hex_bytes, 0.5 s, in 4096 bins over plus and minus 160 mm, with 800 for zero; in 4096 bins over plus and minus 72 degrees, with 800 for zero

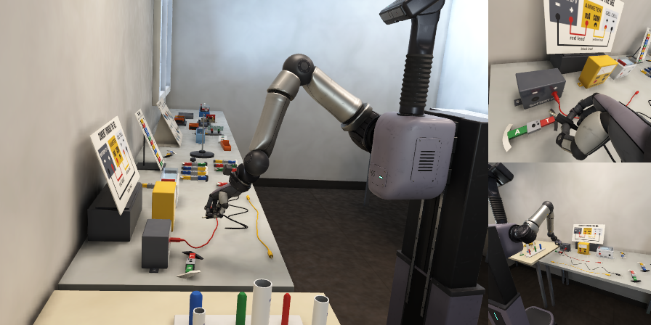R -61 442 1182, -24 87 -43, -62 21 76, 2, tips 15 28 90, 15 47 91, 5 37 53, -8 29 54. Base. Camera 568, 1 23 97, 100 -6 0

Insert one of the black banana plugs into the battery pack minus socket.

8F0897A8D757871AA6FFF800800800800800800800800800800800800800800800
